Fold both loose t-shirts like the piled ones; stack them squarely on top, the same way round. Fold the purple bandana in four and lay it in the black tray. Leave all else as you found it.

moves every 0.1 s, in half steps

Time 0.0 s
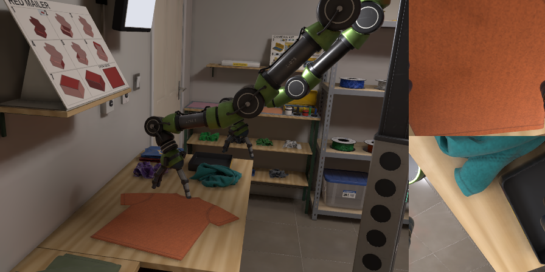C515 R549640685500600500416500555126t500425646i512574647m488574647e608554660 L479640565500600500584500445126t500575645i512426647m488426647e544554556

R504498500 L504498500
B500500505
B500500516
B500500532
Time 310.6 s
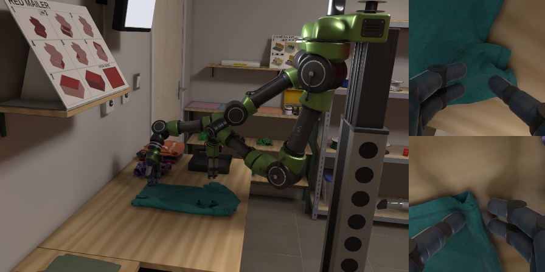C515 R451665643498600498533502594022t500480646i512519647m488518647e541585658 L516651639500600500478500598022t500520645i512481646m488481646e580619564

hold
R504498498500500500500
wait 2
R502500500
R502502500
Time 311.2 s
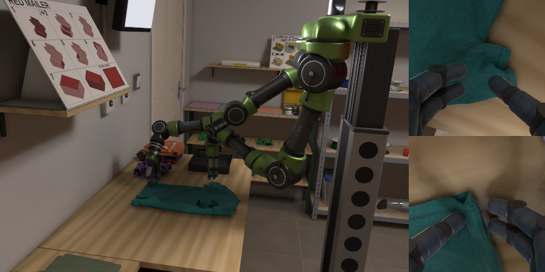C515 R451666643498600498532502595022t500480646i512519647m488518647e541586658 L516651639500600500478500598022t500520645i512481646m488481646e580619564

R502504500
R504506500
R504506498
R504508498
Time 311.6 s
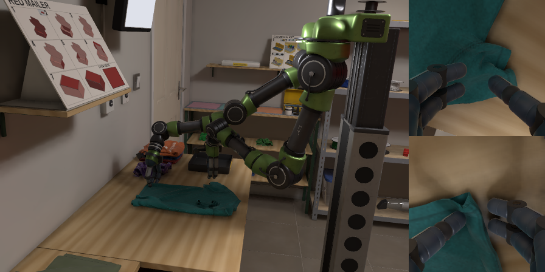C515 R451666643498600498532502595021t500480645i512519647m488518647e540584658 L516651639500600500478500598022t500520645i512481646m488481646e580619564

hold
hold
hold
hold
Rt500504500i500495500m500496500
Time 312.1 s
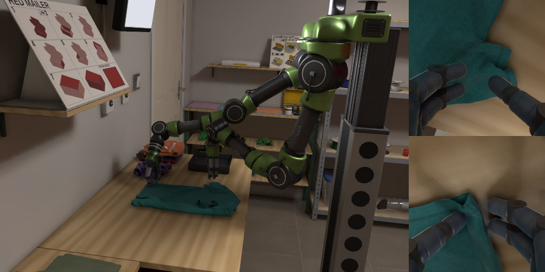C515 R451666642498600498532502595021t500481645i512519647m488519647e539583658 L516651639500600500478500598022t500520645i512481646m488481646e580619564

R506506500m500495500
Rt500504500i500494500m500495500
R506504500t500504500i500494500m500495500
Rt500504501i500494500m500495500
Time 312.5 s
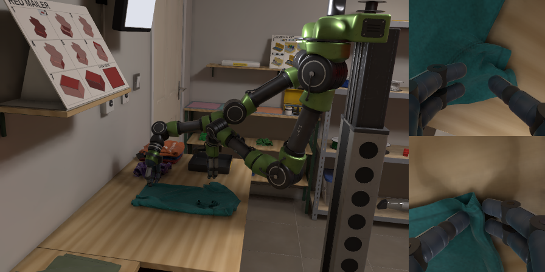C515 R451666642498600498532503595012t500485645i512513647m488514647e540584658 L516651638500600500478500598022t500520645i512481646m488481646e580619564

Rt500504501i500494500m500495500
R506506500t500504500i500494500m500495500
Rt500501500i500494500m500495500
R506506502i500494500m500494500
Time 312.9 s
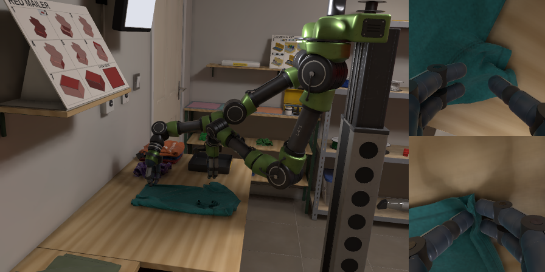C515 R450666642498600498532503595002t500488645i512506647m488509647e540584658 L516651638500600500478500598022t500520645i512481646m488481646e580619564

Ri500494499m500494500
Ri500495499m500494499
R506504502t500501500i500498499m500499499
Rt500509496i500492496m500494496
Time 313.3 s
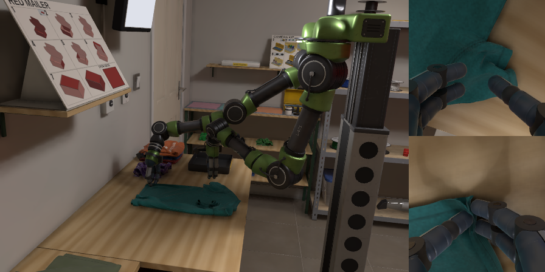C515 R450666642498600498532503595000t500487645i512503647m488504646e540584658 L516651638500600500478500598022t500520645i512481646m488481646e580619564

Rt500517492i500486493m500488494
R506504500t500522488i500482490m500484491
Rt500521489m500485492
Rt500520490
Rm500486493
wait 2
R506502500498500500500 L504500504
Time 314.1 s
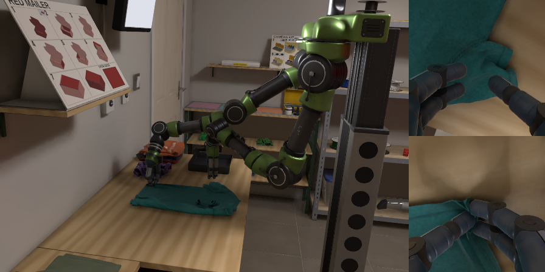C515 R451667642498600498532503595000t500490644i512502646m488502645e540584658 L516651639500600500478500598022t500520645i512481646m488481646e580619564

R506500500494500502500 L506502510
R506496502490500504500 L508506518
R506494502486500506500 L509510524
R506492500486500506500 L513514530500498500500
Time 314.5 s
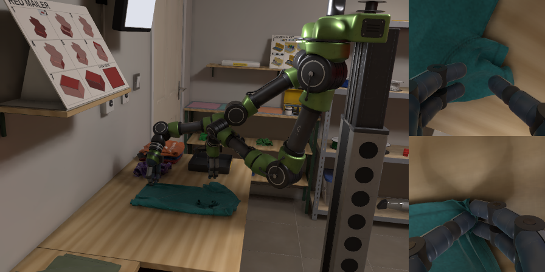C515 R451666643496600493532508594000t500490644i512502646m488502645e541586659 L517652641500600500478500597022t500520645i512481646m488481646e580618565

R506490500486500506500 L517516534
R504490500488500504500 L517518536
R504492500490500504500 L517522536502498500500
R502494500492500504500 L517524534
